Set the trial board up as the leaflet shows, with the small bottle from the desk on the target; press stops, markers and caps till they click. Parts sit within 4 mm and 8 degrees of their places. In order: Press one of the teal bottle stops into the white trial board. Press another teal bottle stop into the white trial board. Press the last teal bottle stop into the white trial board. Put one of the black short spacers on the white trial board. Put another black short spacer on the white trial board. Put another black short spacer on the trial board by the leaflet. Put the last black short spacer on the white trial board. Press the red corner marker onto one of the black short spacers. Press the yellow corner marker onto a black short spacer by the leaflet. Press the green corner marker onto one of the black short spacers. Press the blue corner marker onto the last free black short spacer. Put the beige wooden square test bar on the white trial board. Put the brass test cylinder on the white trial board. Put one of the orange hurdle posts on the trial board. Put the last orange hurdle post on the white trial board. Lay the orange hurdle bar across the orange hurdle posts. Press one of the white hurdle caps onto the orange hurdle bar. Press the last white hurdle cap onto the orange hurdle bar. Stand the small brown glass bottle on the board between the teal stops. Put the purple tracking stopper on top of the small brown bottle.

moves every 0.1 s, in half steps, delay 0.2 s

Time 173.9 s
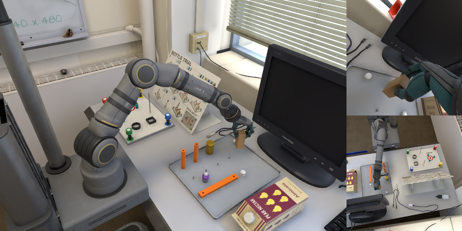C536 R566669447501600500600499505025t513520604i520557605m506557605e474588425

R401448565500480502500t500507499i500496499m500495499
R402448565500480500500t500507499m500496499
R405450564500482502500t501512497i499495499m500494498
R410456559500482502500t502519495i499492498m500491497
R430478545500486502500t502520495i499491498
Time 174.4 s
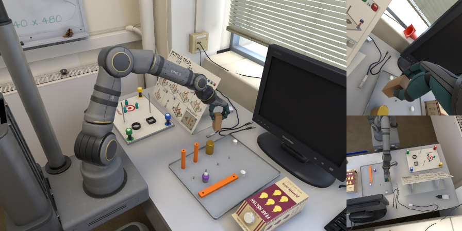C536 R543657463501600500598499520026t513519605i520557605m505557606e456577422

R454498530500490500500t502521494i499490497m499489496
R478506513
R493504504t502519494m499490496
R500500500500500502500t501518495i499491498
Rt501517495i499492498m500491497
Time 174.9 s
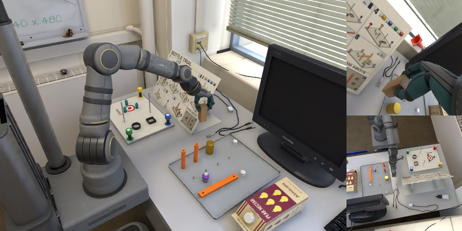C536 R530654471501600500596499529025t513520604i520557605m505557605e448573420

hold
Rt501516496m500492497
B494507500
Rt501515496i499493498 B484520500
B476531500
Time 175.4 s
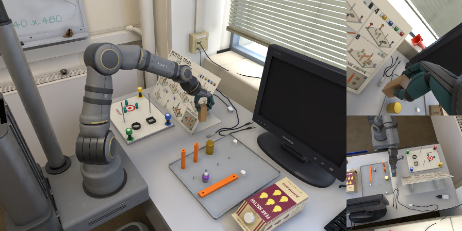C536 R530654471500600500596500529025t513520604i520557605m506557605e448573420

Rm499493497 B472535500
Rm499492497 B474533500
Rt501517495i499492498 B481524500
Rt502519495i499491498m500491497 B491511500
Rt502520495m500490497
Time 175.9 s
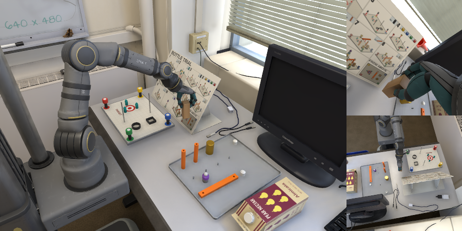C536 R510654478500600500596500529025t513519604i520557605m505557605e430573426

Rt502520494i499490497
hold
Rt501517495i499491498m500491497
Rt501516496i499492498m500492497
Rt501515496i499493498
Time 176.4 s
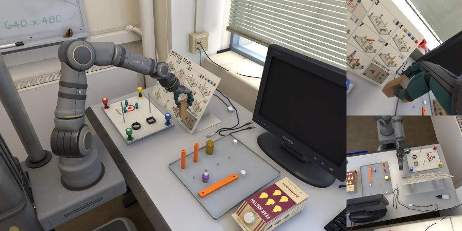C536 R509654478500600500596500529025t513520604i520557605m505557606e427573427

Rt501514496m499493497
Rt500513497i499494499
hold
Rt501518495i499492498m500491497
Rt501519495i499491498
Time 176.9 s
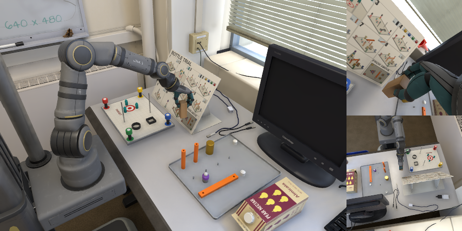C536 R509654478500600500596500529026t513519604i520557605m505557605e427573427

R500504498
R500516498t501518495e500516500
R502532500e500534500
R502548500t501516496i499493498m499492497e500548500
R502558500t501515496e501552504
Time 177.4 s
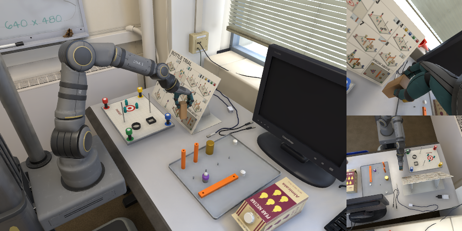C536 R509656478500600500596500529025t513520604i520557605m506557605e427574427

R500556498t501514496m499493497e501550504
R500550498i500493498e500548502
R500544498t501516496m500492497e500546498
R502542499t501519495i499491498m500491497e500546498
R502536499t502523493i499490497m500489496e499544496
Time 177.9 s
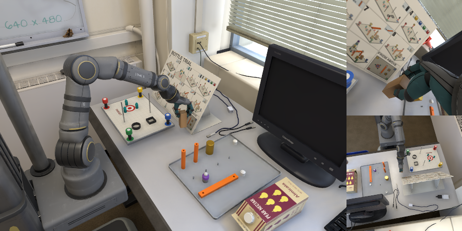C536 R509669478500600500596500529025t513519604i520557605m505557605e427586428

Re497532495
R500506500t502521493m500490496
R500500500t501521494
Rt501519495i499491498m500490497
Rt501518495m499491497
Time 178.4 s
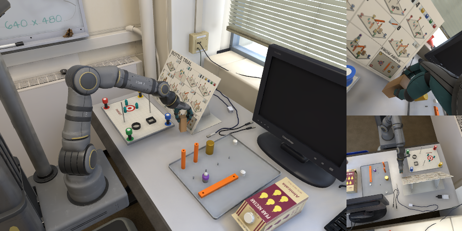C536 R509674478500600500596500529025t513520604i520557605m505557605e427594427

Rt501516496i499493498m499492497
Rt501513497i499494499m499493498
R485494503500498500500t501512498i499495499m500494498
R465484508500494500500
R437472516500490500500
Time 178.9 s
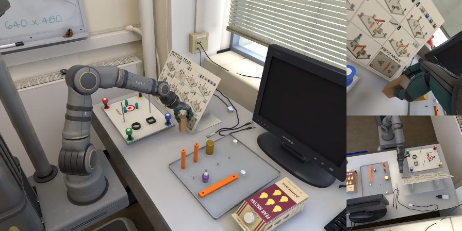C536 R509675478500600500596500529026t513519604i520557605m505557605e427594427

R416466524500486500500t501511497
R403468535500484500500t501510498i499495499m500495499
R399474544500482500500i499496499
R404490558500482500500t501511497i499495498m500494498
R412506568500482502500t501512497
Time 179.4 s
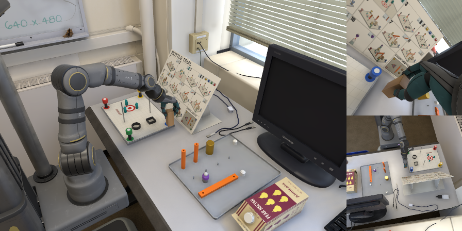C536 R491668484500600500592500538026t513519605i520557606m506557606e420590419

R423520576500482502500
R431526576500482502500t501516496i499492499m499492497
R449532560500486500500t502523493i499489498m499489496
R468534540i499489497
R485526519502496500500t501521494i499490497
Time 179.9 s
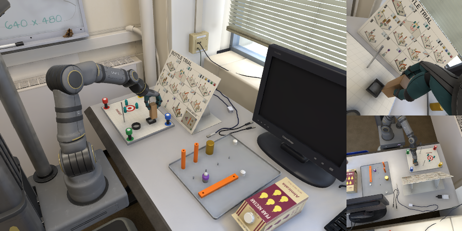C536 R472671501500600500586500551025t513519604i520557605m505557606e415591422

Rt501519495i499491498m500491497
Rt501516496i499493498m500492497
Rt501514496i499494498m500493497
Rt500512498i499495499m499494498
Rt500511498i500495499m499495498
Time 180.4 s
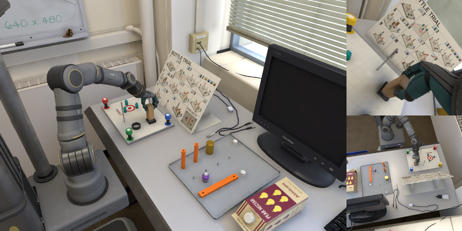C536 R469675504500600500585500553025t513519604i520557605m506557606e414593427

Rt501514497i500494499m499493498
hold
Rt501513497m500494498
Rt500512497i499495499
Rt500510498m500495498
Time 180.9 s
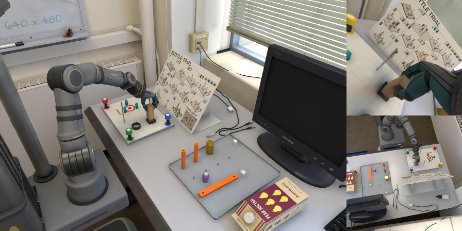C536 R469675504500600500585500553026t513519605i520557606m505557606e414593427

hold
R502502499500498500500
R504506499500496500500
R504512499
R502516500t500511497
R502522500
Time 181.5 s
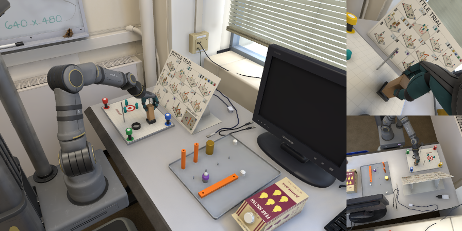C536 R469676504500600500584500555026t513519605i520558606m505557606e414593427

R502524499
R502520499t501514497i499493498m500493498
Rt501518496i499491498m500491497
Rt502519495
Rt501518495
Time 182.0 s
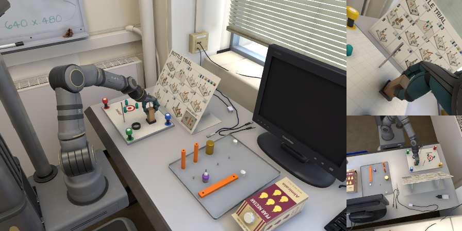C536 R470681504500600500584500555026t513519604i520557605m505557606e414595430

Rt501516496i499492498m500492497
Rt501512497i499494498m500493498
R500496498t500505499i500497499m500497499
R500494498t500499500i500501500m499500500
Rm500501500
Rt500499500i500502500m500502500
Rt500499500i500503500m500503500
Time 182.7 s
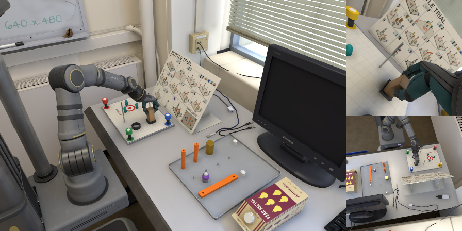C536 R469681504500600500584500555027t513518605i520558605m505558606e414595429

Rt500496500i500505500m500505500
Rt500496500i500505500m500505500
Rt500498500
R502498499
R502480499
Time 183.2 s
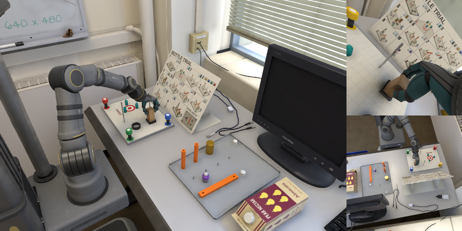C536 R469681504500600500584500555036t513515605i520563606m505563606e414595429

R502456499t500499500
R512434491t500495500i500505500m500505500
R528426478
R555442457i500504500
R578470440
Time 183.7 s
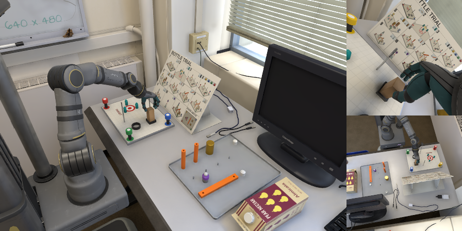C536 R470674504500600500584500555040t513513605i520565606m505565606e415593426

R593496427
R596508424
R596514422500502500500
R598514422
R598516422
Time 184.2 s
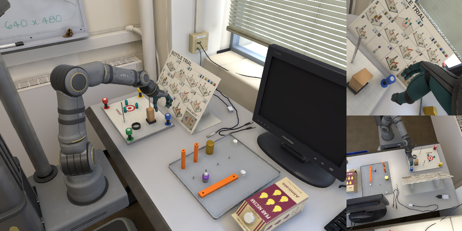C536 R487667490500600500584500555047t512510605i520569606m505569606e422590417

R598516424
R596516424
R596514424
R598516422500502500500
R598516422
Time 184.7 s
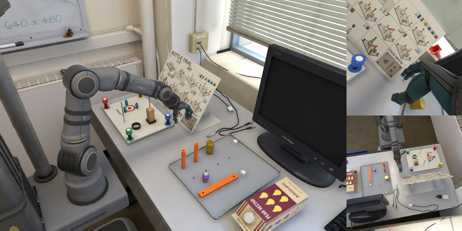C536 R510671473500600500584500554047t512510605i520569606m505569606e430590416

R596516424
R589516428
R569522444
R546530463
R521524482
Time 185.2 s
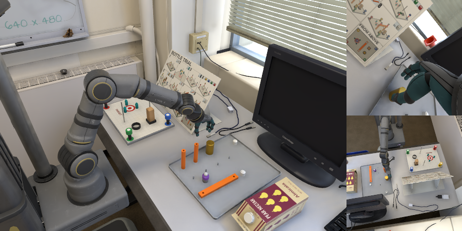C536 R532675455499600500585500553047t512510605i520569606m505569606e444595416

R508512494
hold
hold
hold
hold
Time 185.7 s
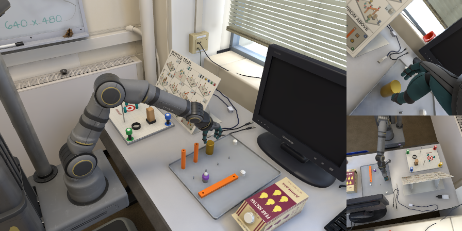C536 R538679450500600500585500553047t512510605i520569606m505569606e450597415

hold
R500516500
R500532500
R500542500
R500536500t500504500i500497500m500496500
R500526500t500506500i500495500m500494500
R500516498
Rt500505500i500495500m500494500
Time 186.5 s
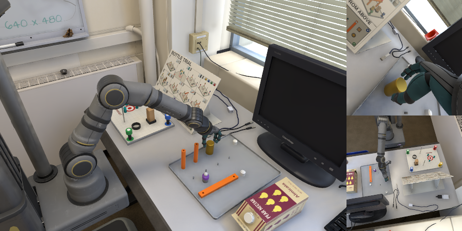C536 R538686450500600500585500553046t513510605i520569606m505569606e452599415

Rt500504500i500494500m500494500
Rt500504500i500494500m500494500
Rt500504500i500494500m500498499
R500500500t500503499i500498499m500497498
Rt501509498i499496499m500494498
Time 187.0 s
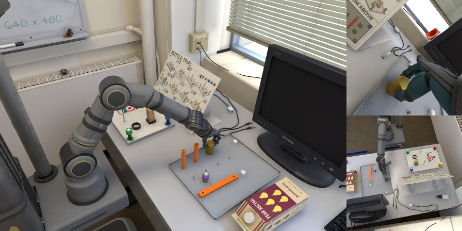C536 R538688450500600500585500553031t513517605i520561606m505560606e453599415

Rt501514496i499493498m500492497
R500494500t501511498i499494499m500493498
R495476503
R484456507i499494499
R454448522500494500500t501513497i499493498m499493498
R423452537500488500500t501515497m499492498
R400466550500484500500t501517496i499492498m500491497
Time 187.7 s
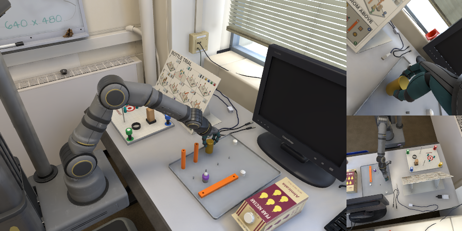C536 R536685451500600500585500553030t513518604i520560605m506559605e451598415

R391474553500484500500
R389480554500484500500
R388480556500484500500
R388482556500484502500
R389482554500486502500
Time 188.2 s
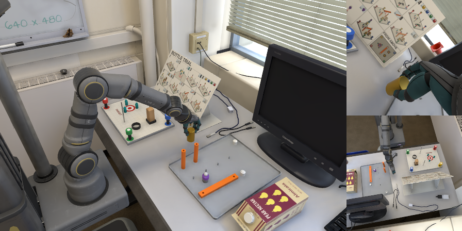C536 R515677462500600500578500562029t513518604i520559605m506559605e436590412

R389484554500486502500
R389484554500484500500
R388486556500484500500
R388488556500484502500
R388494556500484502500
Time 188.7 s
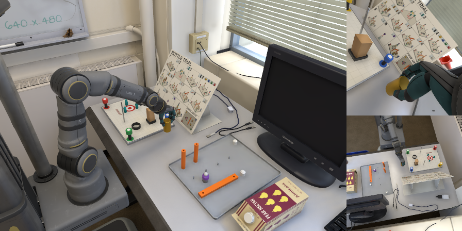C536 R488674475501600500570500572029t513518604i520559605m506559605e425587405

R389498554501484502500
R391506553502484500500
R398510548502484500500
R426524536
R456532521500496502500
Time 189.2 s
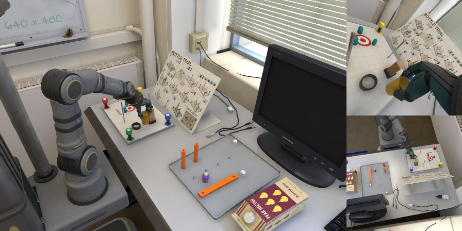C536 R462673488500600500560500580029t513518604i520559605m506559605e421587403

R484526508
hold
hold
hold
hold
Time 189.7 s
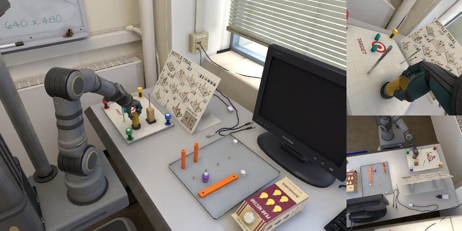C536 R451679493500600500556500583029t513518604i520559605m506559605e421587408

hold
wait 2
R500504498
R500510498
R500514498
R502516499
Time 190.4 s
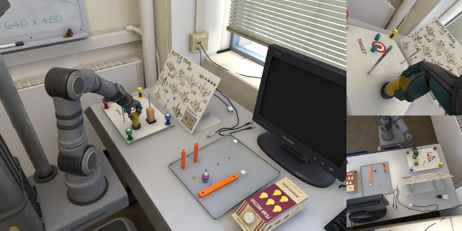C536 R451680493500600500556500583029t513518604i520559605m506559605e421587408

R502518499
R502520499
R500514498
hold
hold
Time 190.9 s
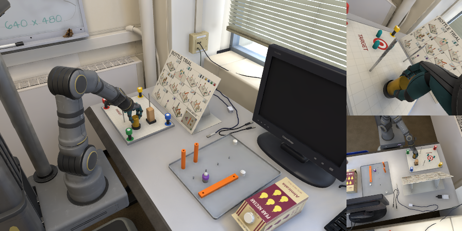C536 R452685493500600500556500583029t513518604i520559605m506559605e422588411

hold
Rt500509498i500496499m500496499
R500494498t500501500i500499500m500499500
Rt500499500i500501500m500501500
R500494498t500498500i500502500m500502500
Rt500498500i500502500
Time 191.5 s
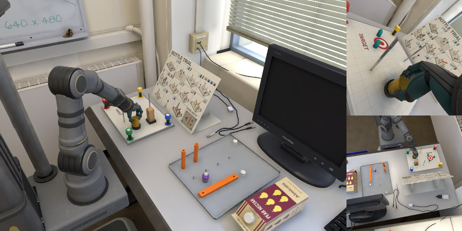C536 R451685493500600500556500583031t513517605i520560605m506560606e422588412

Rt500497500i500503500m500502500
Rt500496500i500505500m500506499
Rm500505499
hold
R502496499
R505478497
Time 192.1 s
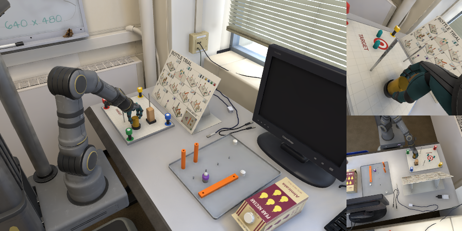C536 R451684493500600500556500583041t512513605i520565605m506566605e422588411

R512458493t500504500i500497500m499498500
R533450475500506500500t500506500i500495500m499495500
R558452454500512500500
R579464436500518500500i500497500m500496500
R588472430500520500500t500504500i499498500m500499500
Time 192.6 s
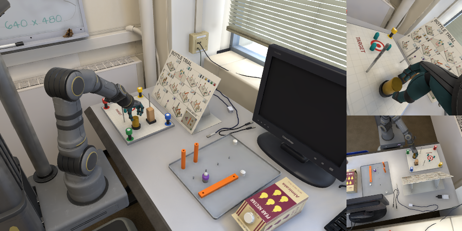C536 R454678491500600500557500582038t513515605i520564605m505565605e421587406

R591478427500520500500t500501500i500499500m500499500
R593478427500520500500t500505499i500497500m500498500e506500466
R594478425500520500500t500499500i501500500m500499500
R593480427498520500500i500501500
R594482425498520500500i500501500
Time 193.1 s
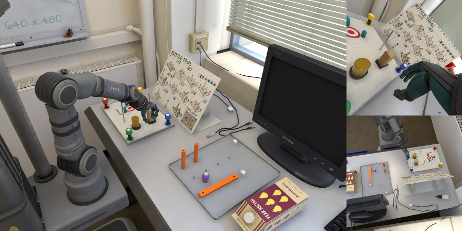C536 R473671475500600501569500573029t513519604i520560605m505561605e420586397

R593484427498520500500
R595486426500520500500
R595488426500520500500
R595492426500520500500
R593494427499520498500
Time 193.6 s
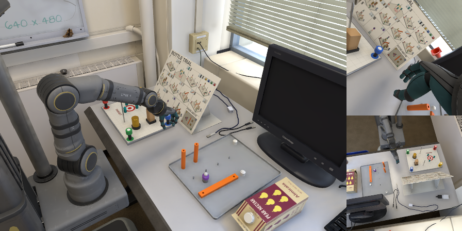C536 R495667458500600500579500561030t512518605i520561605m505560605e422587394

R591498429499520498500
R585500434499518498500
R565512450500514500500
R542522469500508500500
R520520486
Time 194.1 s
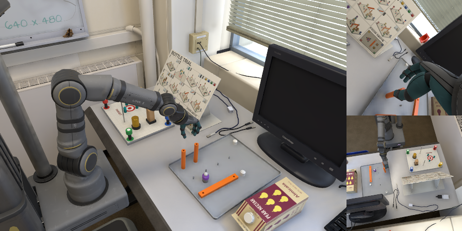C536 R516666441500600500588500547030t512518605i520561605m505561605e427587402

hold
hold
hold
R500500500
hold
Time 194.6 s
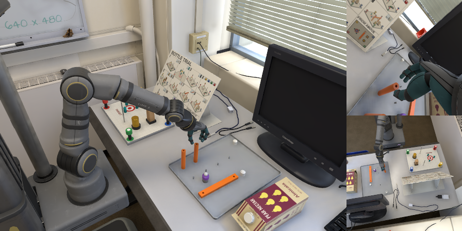C536 R521669437500600500590500544030t512518605i520561605m505561605e430588407

hold
R500514500
R500528500
R500542500
R502546500
R502542500
R500534500t500503500i500497500m500498500
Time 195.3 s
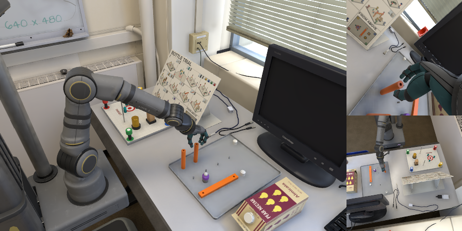C536 R521675437500600500590500544030t512518605i520561605m505561605e432589409

R500524500t500505500i500495500m500496500
R500514500t500505500i500495500
Rt500505500i500495500m500496500
Rt500504500i500495500m500496500
Rt500504500i500495500m500496500
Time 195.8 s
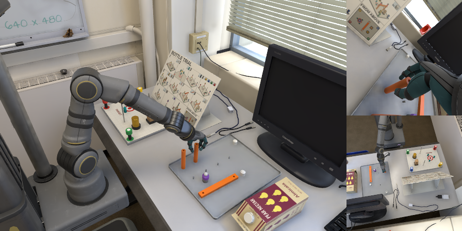C536 R521681437500600500590500544022t513523605i520556605m505557605e435590411

Rt500504500i500495500m500496500
Rt500504500i500495500m500496500
Rt500500499i500499500m500496500
Rt500502499i499498499m501500500
R502496500t501507498i499497499m500499499
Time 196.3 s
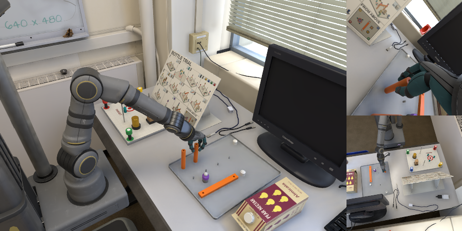C536 R521681437500600500590500544013t513526605i521550606m505552605e435590411

R502476500t501510498i499496499m500499499
R500452500t501507498i499497499
R500426502i499496499
R497410505m500497499
R487408522500496500500
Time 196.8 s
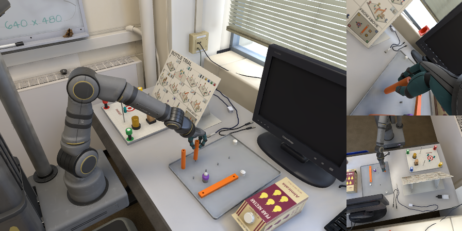C536 R521675437500600500590500544011t513528604i520550606m505552605e433589410

R474416541500492500500t500506499
R457436568500486500500t501507499
R445456588500482500500
R437472600500478500500
R435478604500478502500t501508497i499495498m500496498
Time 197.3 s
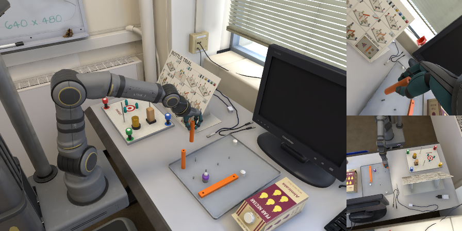C536 R515657447500600500587500550011t512527605i520550606m505552605e426587401

R435482604500478502500
R435482604500478500500
R435482604500478500500t501508498m500497499
R435480604502478500500
R435480604502478500500
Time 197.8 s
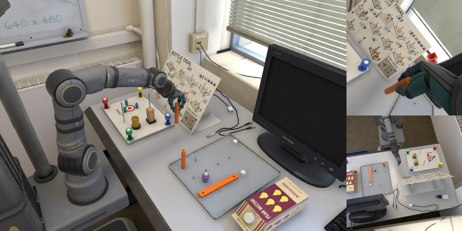C536 R500652471500600500577500564011t513527604i520549605m505551605e424587401

R435480604502478500500
R435482604500478500500
R435482604500476500500e493512558
R435480604500478500500
R435480602502478500500
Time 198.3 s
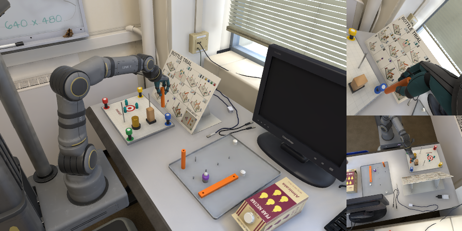C536 R484647496500600500564500577011t513527604i520549605m506552605e424588410

R438482598502478500500
R444486592502480500500
R457500570502484500500
R473514545502490500500
R487514520
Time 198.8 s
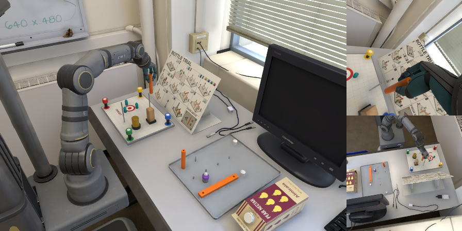C536 R469643519500600500550500587011t513527604i520549605m506552605e422592424

R496506507
hold
Ri500496499
hold
hold
